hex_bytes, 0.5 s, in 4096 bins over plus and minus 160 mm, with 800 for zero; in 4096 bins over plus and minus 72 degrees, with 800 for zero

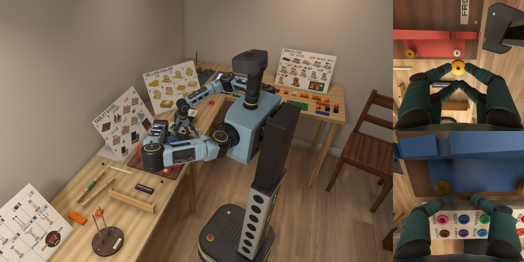R -70 1165 1385, -1 100 1, -94 -1 35, 30, tips 18 -18 129, 19 28 131, -19 92 115, -19 -90 116. L -160 1071 1065, 1 100 0, 94 -1 -35, 19, tips 19 17 130, 19 -18 130, -19 -3 131, -19 6 131. Base. Camera 1212, 1 64 77, 100 -1 0

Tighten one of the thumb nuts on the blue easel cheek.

8177C474F7FE7FB7FAB7A7FC84A7FD8007D47FD8006408C68009C78D97FC8047FF800800800F61800800800800800800800800800800800800800800800
